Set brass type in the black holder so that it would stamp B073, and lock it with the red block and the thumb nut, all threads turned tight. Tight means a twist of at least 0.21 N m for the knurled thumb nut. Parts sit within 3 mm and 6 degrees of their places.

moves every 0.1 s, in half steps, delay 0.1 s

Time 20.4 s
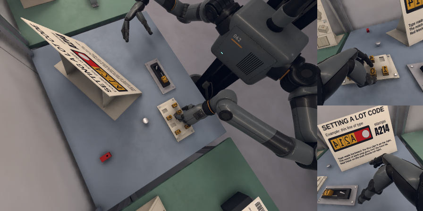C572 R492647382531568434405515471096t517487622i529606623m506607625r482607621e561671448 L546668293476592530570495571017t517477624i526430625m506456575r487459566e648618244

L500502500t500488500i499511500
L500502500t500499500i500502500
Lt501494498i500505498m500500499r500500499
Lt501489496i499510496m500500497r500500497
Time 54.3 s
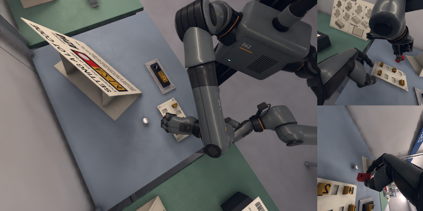C572 R527650284479582553402481490007t518530623i525562624m506545563r486543556e533574333 L576648277439567541542484589017t516477623i526430625m506456575r487460566e705622269

R501494513497500500500 B442502455
B441503453
B445502457
B453502464
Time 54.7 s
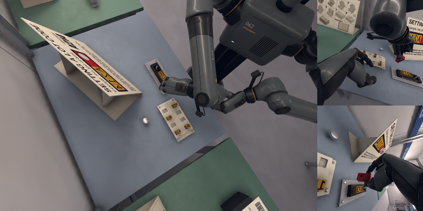C572 R527650327487583555402481505007t518530623i525562624m506545563r486543556e541574377 L574647313445568549555485582017t516477623i526430625m506456575r487460566e699622285

Rt502515496 B465501475
B480501486
R500502490 L499504492
R498504489
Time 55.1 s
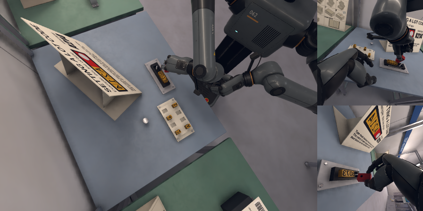C572 R529649342490583555402481510007t516530623i525562624m506545563r486543556e546574390 L576647326448568551559486579017t516477623i526430625m506456575r487460566e699622291

hold
hold
hold
hold
